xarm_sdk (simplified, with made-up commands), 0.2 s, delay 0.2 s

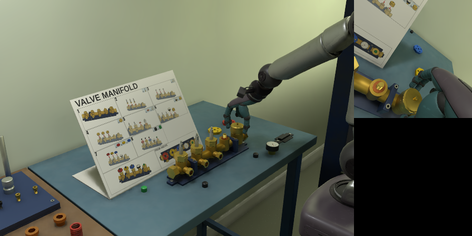R 500 -51 84, -1 0 -100, 100 -10 -1, 55, tips 15 12 124, 23 82 126, 6 82 126, -10 40 66, -22 39 59. Base. Camera -217 966 632, 65 -65 -38, -71 -70 -1
arm.set_servo_cartesian([500.5, -50.7, 84.0, -179.5, 0.2, 84.3])
arm.set_gripper_position(490)
arm.move_thumb(15.2, 11.6, 124.5)
arm.move_index(23.3, 81.9, 125.7)
arm.move_middle(6.0, 81.9, 125.7)
arm.move_ring(-9.7, 39.9, 65.9)
arm.move_little(-21.5, 39.1, 59.2)
base.move(0.0, 0.0, 0.0)

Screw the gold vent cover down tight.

arm.set_servo_cartesian([501.2, -49.3, 84.7, -179.9, -0.2, 113.0])
arm.set_gripper_position(486)
arm.move_thumb(15.0, 11.2, 124.5)
arm.move_index(23.3, 81.7, 125.7)
arm.move_middle(6.0, 81.8, 125.7)
arm.move_ring(-9.8, 40.4, 65.7)
arm.move_little(-21.3, 39.1, 59.3)
base.move(0.0, 0.1, 0.0)
